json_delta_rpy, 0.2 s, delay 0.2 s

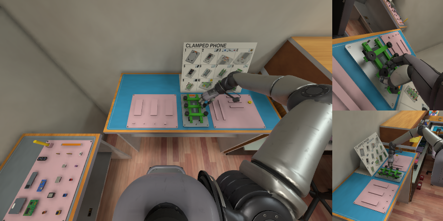R 488 -229 56, 0 -1 -100, -15 99 -1, 17, tips 11 25 104, 21 55 105, 5 54 105, -9 34 49. Base. Head 0 59. Camera 119 -2 602, 51 0 -86, 0 -100 0

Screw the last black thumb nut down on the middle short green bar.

{"arm": {"position": {"x": -0.1, "y": 0.9, "z": 0.1}, "rotation": {"roll": 0.0, "pitch": -0.3, "yaw": -24.0}, "grip": 0.03}}
